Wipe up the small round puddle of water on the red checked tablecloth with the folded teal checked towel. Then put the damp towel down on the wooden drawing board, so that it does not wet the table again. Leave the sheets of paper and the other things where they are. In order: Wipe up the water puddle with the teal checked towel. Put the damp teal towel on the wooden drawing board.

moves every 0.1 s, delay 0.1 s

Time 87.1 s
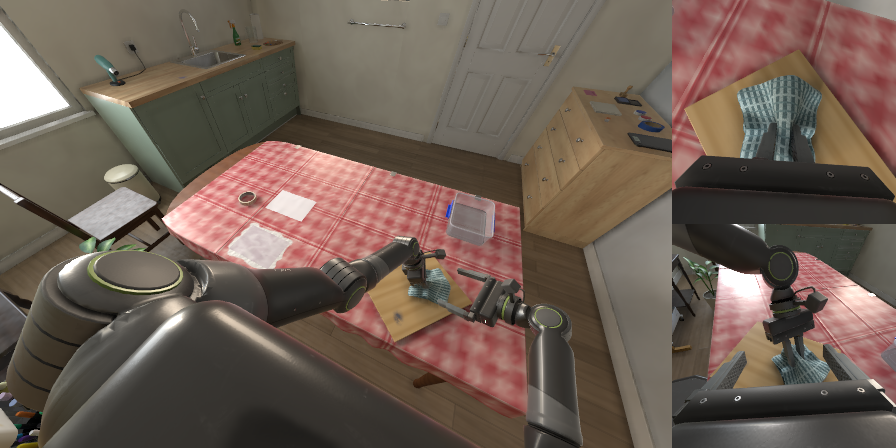C550 R579653320441550564567485573110e579633218 L577687337551585487476500403020e497611300

hold
L497500499500500500540
L497500499500500500540
L497500498500500500540
L497500498500500500540
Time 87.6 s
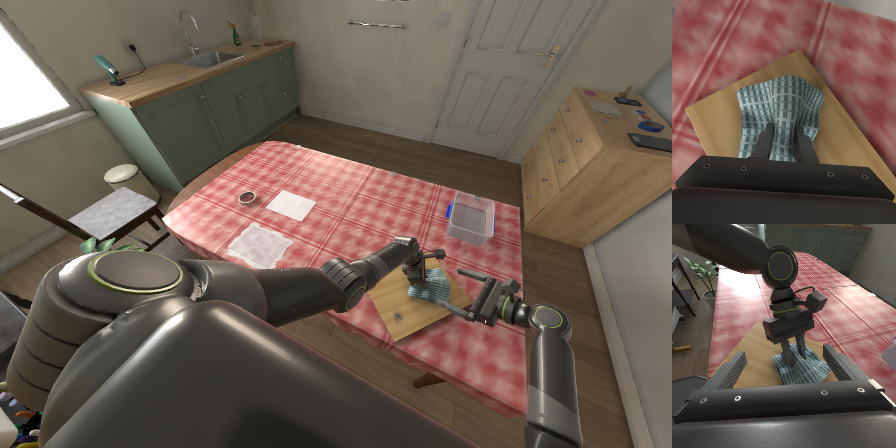C550 R579654320441550564567485573110e579633218 L577687337551585487477500403042e497611299

L498499499500500500540
L498498499500500500532
hold
hold
L498498499501500500508
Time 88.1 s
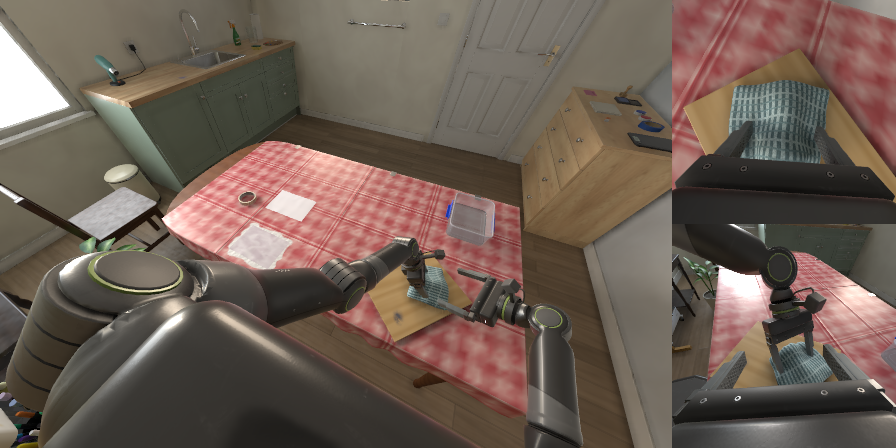C550 R579653319441550564567485573110e579633218 L576687337551585487477500403088e497611299

L496491499
L493479500500500500509
L488471501
L485467502500500500504
L481466503
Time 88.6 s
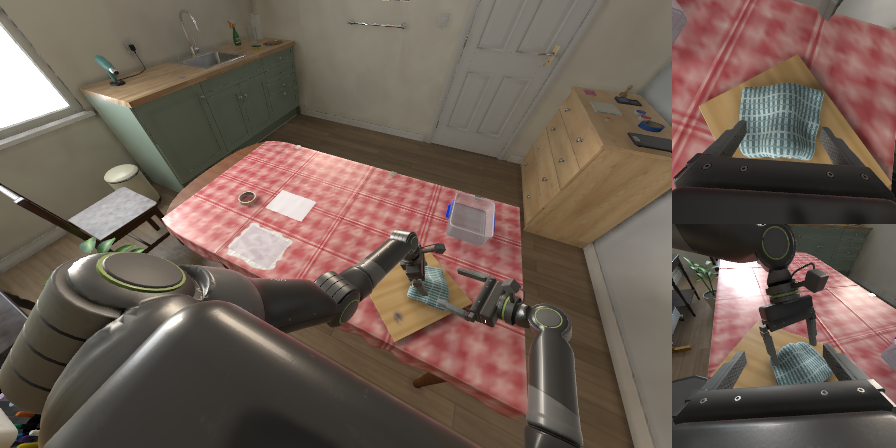C550 R579653319441550564567485573110e579633218 L572676338551585488477500403109e493618293

L476467504
L472469505
L470472506
L472476506
L477481505
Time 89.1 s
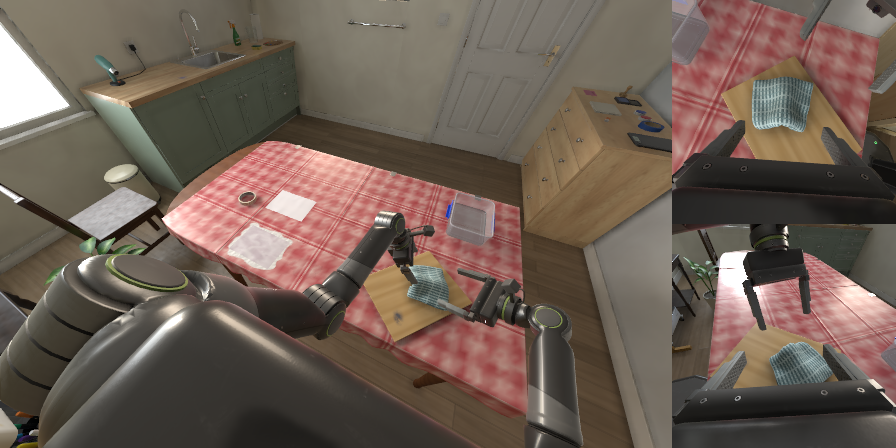C550 R579653320441550564567485573110e580633218 L558660341551585488477501403109e485623290

L485488503
L493496501
hold
hold
hold
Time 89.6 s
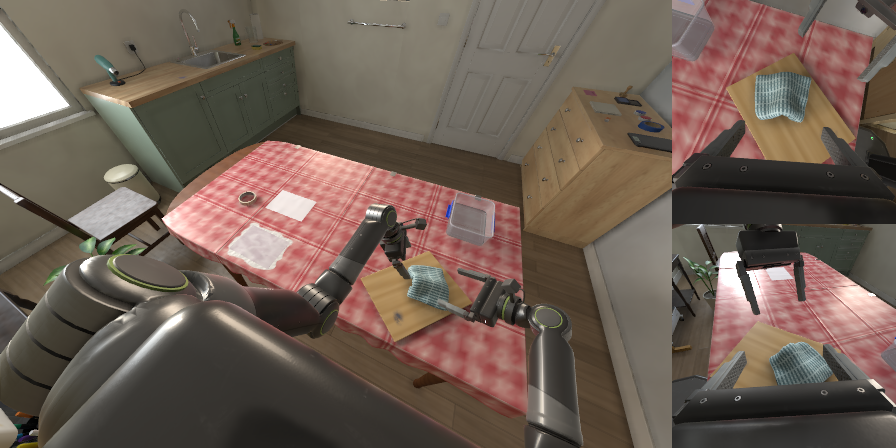C550 R579654320441550564567485573110e580633218 L554657342551585488477500403109e483624291

hold
hold
L498499500
hold
hold
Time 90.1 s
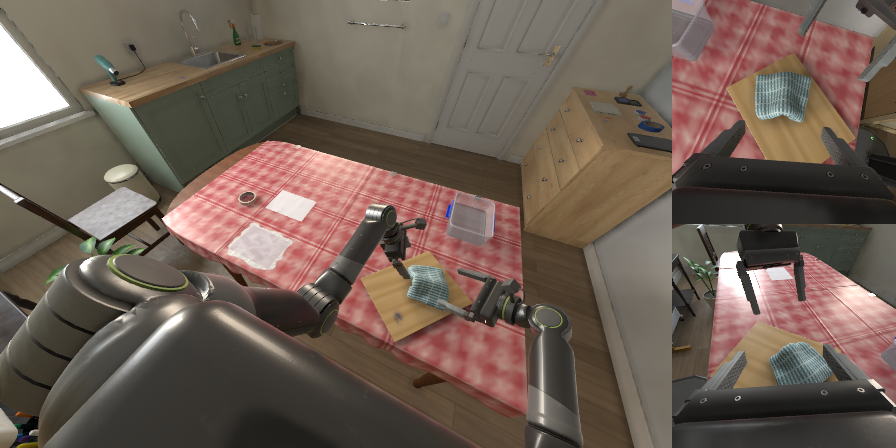C550 R579653319441550564567485573110e580633218 L554657342551585488477500403109e483624291

hold
hold
hold
hold
hold
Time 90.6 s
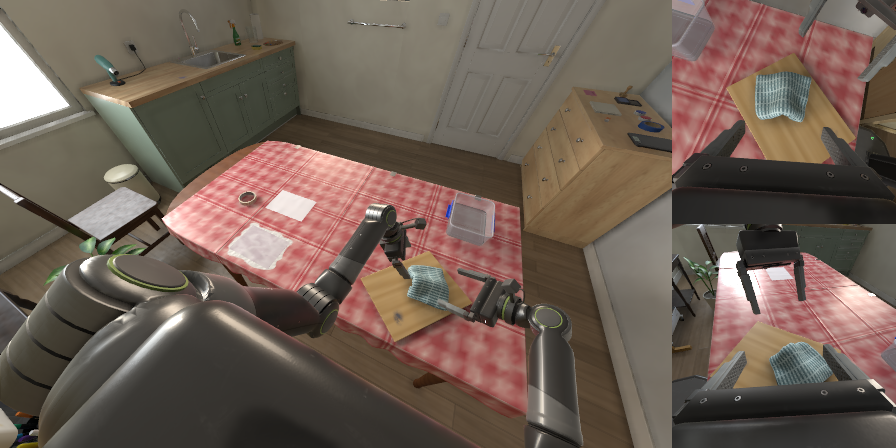C550 R579653319441550564567485573110e580633218 L554657342551585488477500403109e483624291

hold
hold
hold
hold
hold
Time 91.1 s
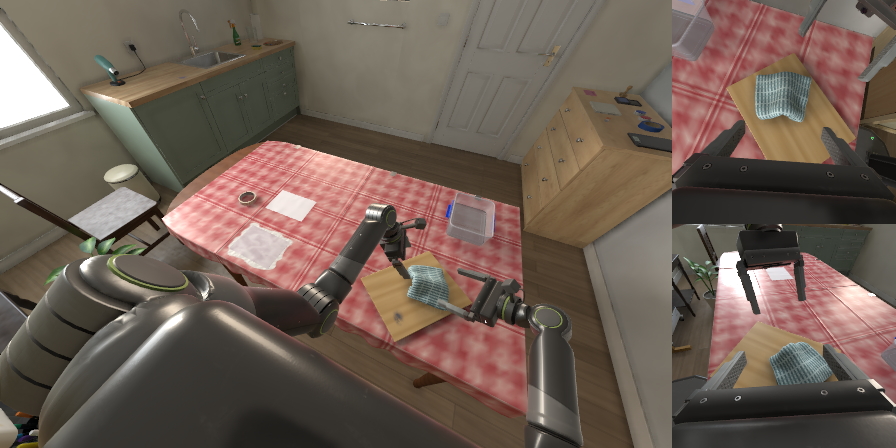C550 R579653319441550564567485573110e580633218 L554657342551585488477500403109e483624291

hold
hold
hold
hold
hold
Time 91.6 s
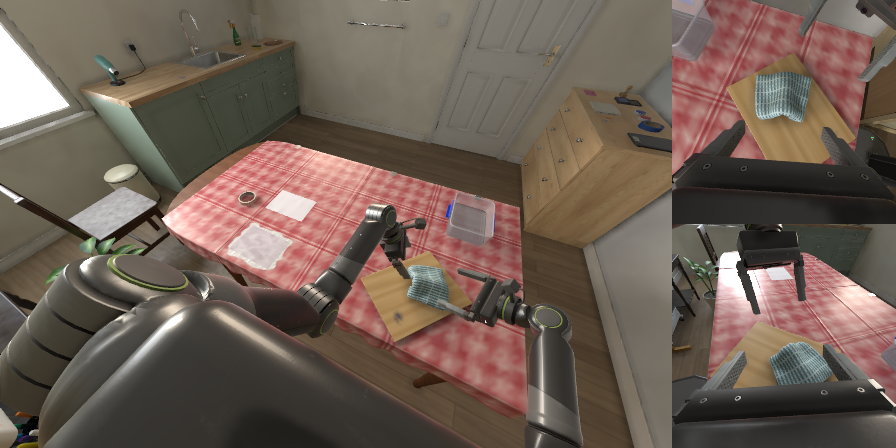C550 R579653319441550564567485573110e580633218 L554657342551585488477500403109e483624291

done
